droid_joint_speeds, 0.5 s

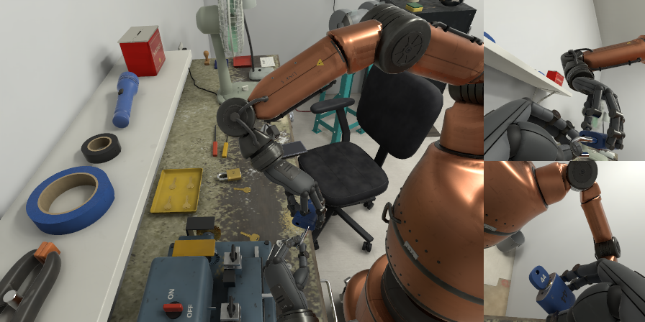R joints -29 66 -24 57 -137 -95 43, 466 92 296, -12 20 -97, -79 57 22, 38, tips 7 24 106, 21 74 107, 2 76 110, -8 34 56. L joints 61 80 63 80 13 68 -53, 482 158 288, -43 -89 -16, -76 45 -47, 1, tips 13 -31 104, 19 -46 105, 5 -44 104, -8 -36 47. Torso joints 202. Camera 546 473 768, 5 -75 -66, -100 -1 -7

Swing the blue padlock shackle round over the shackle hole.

[0.03, 0.03, 0.01, -0.05, 0.02, -0.04, 0.01, 0.71, 0.000, 0.000, 0.000, 0.000, 0.000, 0.000, 0.000, 0.000, 0.000, 0.000, 0.000, 0.000, 0.01, 0.06, 0.04, -0.03, 0.00, 0.05, -0.09, 1.00, -0.003, -0.001, 0.000, -0.002, 0.004, -0.002, 0.000, -0.002, 0.002, 0.000, 0.000, 0.000, 0.000]
